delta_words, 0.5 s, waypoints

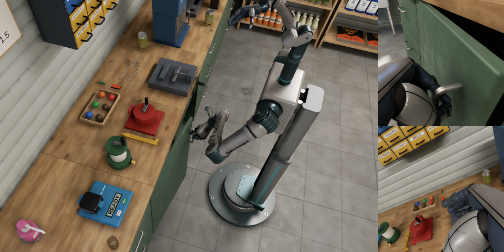R 310 909 1314, -44 46 -77, -82 15 56, 93, tips 15 -10 122, 21 103 119, 4 105 123, -13 105 119, -28 102 98. L 118 1533 1078, -58 77 27, 42 1 91, 0, tips 18 -44 119, 22 -54 120, 6 -36 87, -8 -31 78, -18 -32 70. Camera 1804, 5 80 59, 100 -7 0

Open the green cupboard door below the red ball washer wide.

R right 0t500500500 L right 87 down 1 near 62 cw 13t501484492i499510496m500500500r500500500l500500501
